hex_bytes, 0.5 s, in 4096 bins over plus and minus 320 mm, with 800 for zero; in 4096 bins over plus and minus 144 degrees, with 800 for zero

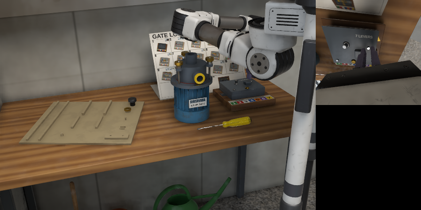R 375 568 1518, 0 100 1, 84 0 55, 15. Base. Camera 663, -2 41 91, 100 5 0

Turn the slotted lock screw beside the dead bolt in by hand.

8008008007FE7FF475DD9800800800
